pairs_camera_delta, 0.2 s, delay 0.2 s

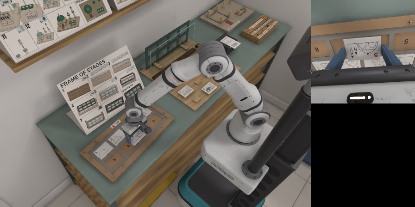R -95 153 1216, -2 62 79, -64 59 -48, 81. Base. Camera 1129, 2 -62 -78

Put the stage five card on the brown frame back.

position x=-88 y=+74 z=-35 rotation rx=-0.5 ry=-0.4 rz=-0.4 grip=-6 | base forward=+0 left=+0 turn_left=+0.0
